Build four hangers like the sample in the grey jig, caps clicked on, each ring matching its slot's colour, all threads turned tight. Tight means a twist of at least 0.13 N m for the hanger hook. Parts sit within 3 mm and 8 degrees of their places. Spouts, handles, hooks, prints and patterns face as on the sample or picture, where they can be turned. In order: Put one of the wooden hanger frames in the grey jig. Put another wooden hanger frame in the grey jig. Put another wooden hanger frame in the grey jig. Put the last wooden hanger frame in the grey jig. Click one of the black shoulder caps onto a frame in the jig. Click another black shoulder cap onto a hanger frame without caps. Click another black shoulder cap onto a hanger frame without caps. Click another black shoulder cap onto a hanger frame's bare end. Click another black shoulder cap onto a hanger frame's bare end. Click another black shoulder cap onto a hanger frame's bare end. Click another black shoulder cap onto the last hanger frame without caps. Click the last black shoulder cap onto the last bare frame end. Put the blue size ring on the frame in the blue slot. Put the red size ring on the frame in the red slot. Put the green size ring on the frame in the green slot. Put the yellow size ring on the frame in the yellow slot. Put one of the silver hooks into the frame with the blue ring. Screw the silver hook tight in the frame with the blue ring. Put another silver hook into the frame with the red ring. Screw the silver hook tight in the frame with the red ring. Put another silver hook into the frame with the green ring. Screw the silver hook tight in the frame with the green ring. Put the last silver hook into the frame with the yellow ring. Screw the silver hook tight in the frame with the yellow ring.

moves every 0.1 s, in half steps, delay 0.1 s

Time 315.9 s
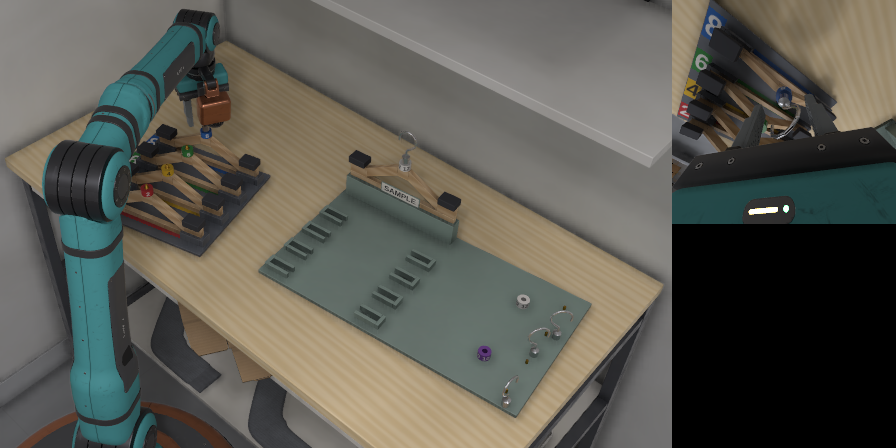C543 R430808656500600500596500528056

R500496497500552500500
hold
R501498499500506500460
R501498499500502500460
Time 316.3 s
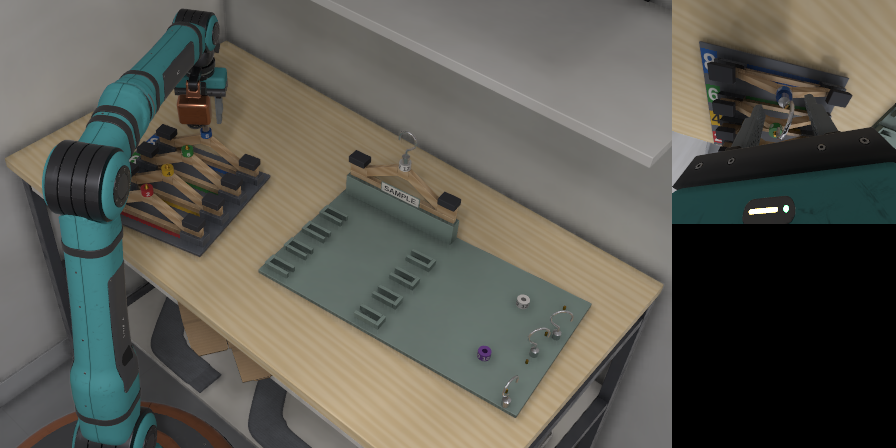C543 R430808656500600500600500496056

R501498499500500500460
R500498497501500501472
hold
R500498497500500500500
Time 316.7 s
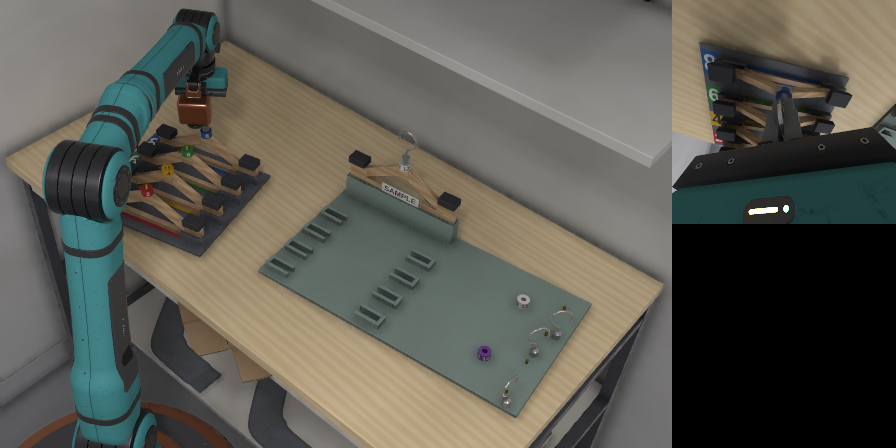C543 R430808656500600500600500495004

hold
hold
R500498497500456500500
R500500497500412500500
R500500497500378500500
